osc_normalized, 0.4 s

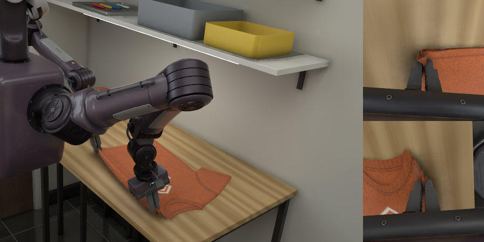R 335 -269 24, 27 -6 -96, -94 21 -28, 4. L 425 140 24, 27 -6 -96, 94 -21 28, 5. Base. Camera -406 -981 722, 70 61 -37, 68 -72 10

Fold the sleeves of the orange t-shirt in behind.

[0.000, 0.001, 0.003, 0.004, 0.011, 0.000, 0.21, 0.001, 0.000, 0.000, 0.003, 0.015, 0.000, 0.78, 0.000, 0.000, 0.000]
